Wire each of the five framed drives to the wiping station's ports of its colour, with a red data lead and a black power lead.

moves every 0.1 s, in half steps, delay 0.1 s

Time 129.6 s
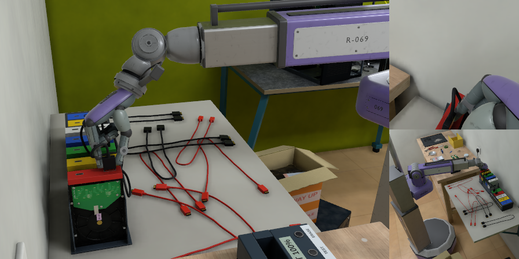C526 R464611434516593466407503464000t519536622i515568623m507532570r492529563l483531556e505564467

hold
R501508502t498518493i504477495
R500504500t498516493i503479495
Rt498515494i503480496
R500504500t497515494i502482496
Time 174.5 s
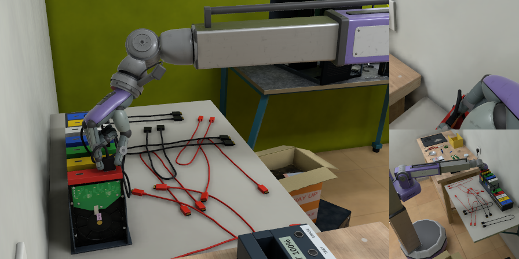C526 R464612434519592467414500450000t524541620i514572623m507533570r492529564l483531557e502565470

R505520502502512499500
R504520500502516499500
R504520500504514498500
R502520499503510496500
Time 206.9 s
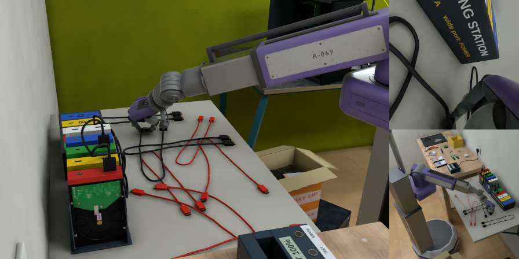C526 R467653556511584553402502518003t514531621i516565622m507532578r492529570l484530561e512599521

R502456499t501503499i501496499r500500496l500501499
R502460499m500501498l500501500
Rl500501501
Ri500496500r500501498
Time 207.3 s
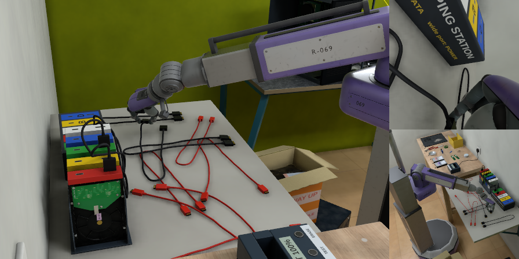C526 R467645556511584553402502518004t515530621i516566622m507532574r492529567l483530558e512593521

R500498500
hold
Rt500505499i500494499r499500499l500500502
R500494500t501508498i501491498m500500501
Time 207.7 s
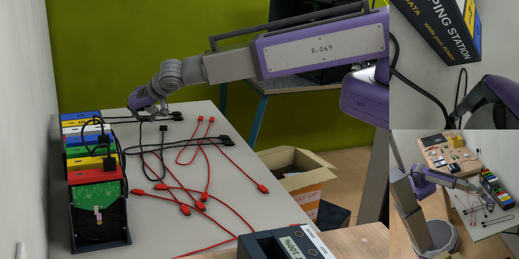C526 R467645556511584553402502518004t515530621i516566623m507533573r492529566l483531558e512592521

R496474495496500500500t501513497i502486497m500500499l501500501
R490450487489498501500t501515496i502486497m500500498r500500497l501500500
R476434473473492499500m500500497l501500499
R465432463457486498500
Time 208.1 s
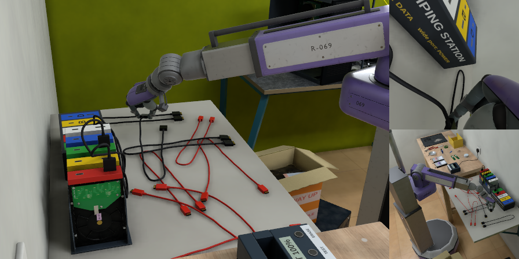C526 R466640555511585551402502518003t514531622i516565623m507533573r492529566l483530559e511588521

R454438458444480498500t502516495i502484496r500500497
R449446453439478498500t503519493i503481495m500500499l501501500
R448456451437478498500t503522491i503477493
R448462450437478498500t504525489i504474491
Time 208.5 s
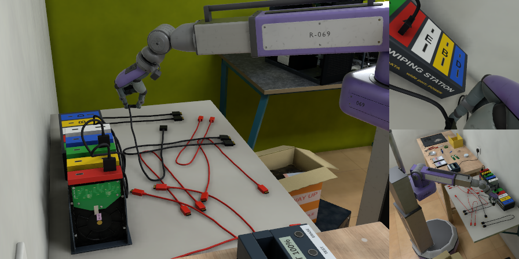C526 R458629546509597522400508505003t514531622i516564623m507533571r492529565l483531557e505574530

R448468450437480498500t504528488i505471490
R448474450437480498500t505531486i505468488
R448484450436480499500
R448494451437480498500t508531485
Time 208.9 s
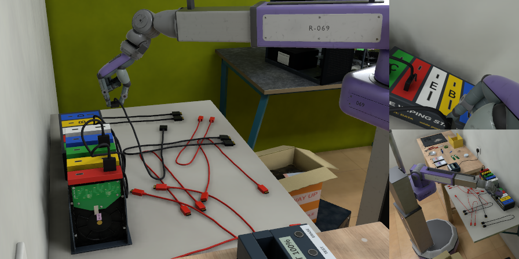C526 R447623535509598482401507488002t512531622i518564623m507533570r492529564l483531557e493570541

R452508454444482498500i504469488
R456520459453484498500
R471532472471492498500
R486534484
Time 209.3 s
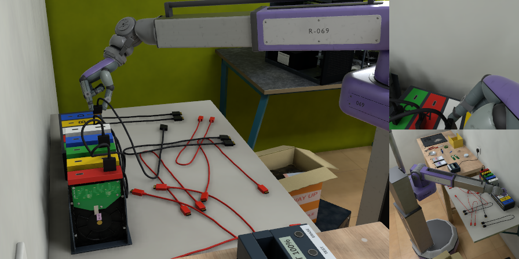C526 R439622526514587452403501475002t513531622i517563623m507533570r492529564l483531557e479579551

R497524493496500502500
R500510496t506524490i503477493m500500499l501500500
Rt505516495i501486497l500500499
Rt505515495i501488497
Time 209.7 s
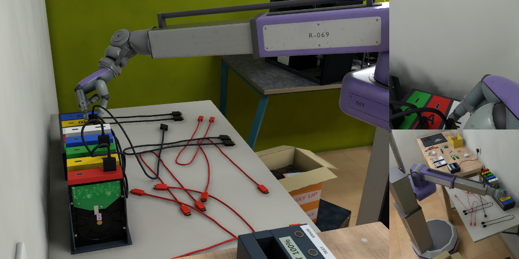C526 R436628523515582444404499472002t514531622i516563622m507533570r492529564l483531557e477585551

Rl500500501
Rt502516494
hold
hold
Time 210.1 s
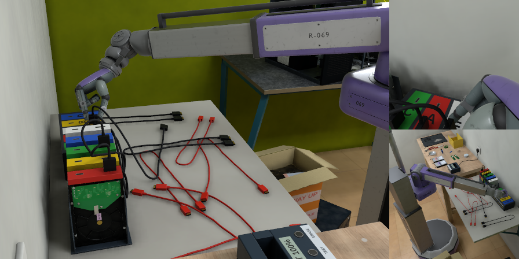C526 R436628523515582445404499472003t516530622i516563622m507533570r492529563l483531556e477585551

R498504501490496494500
R496510502480492490500
R496512502483492492500
R500508500492496497500
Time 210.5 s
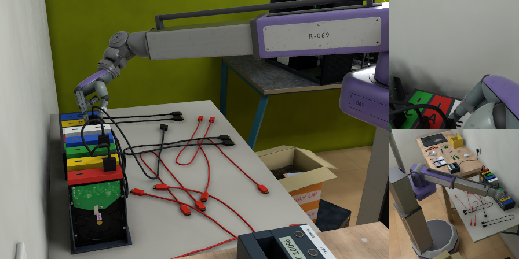C526 R435629523519578440405500470003t516530622i516563622m507533570r492529564l483531556e474587554

R502504499t501516494
R502506499
hold
Rt500519493i502484496l501500501
